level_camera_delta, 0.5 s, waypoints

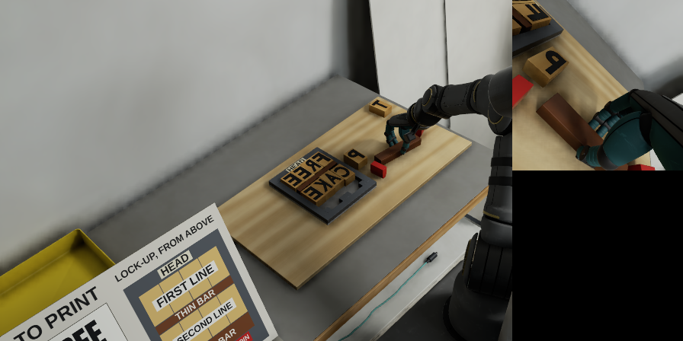R 255 1047 1215, 1 100 0, -55 0 83, 22, tips 13 21 105, 18 56 106, 3 56 106. Base. Camera 1082, -6 67 74, 100 9 0

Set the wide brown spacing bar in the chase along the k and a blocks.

R498476499500497500483t501516496i499490497m501494497
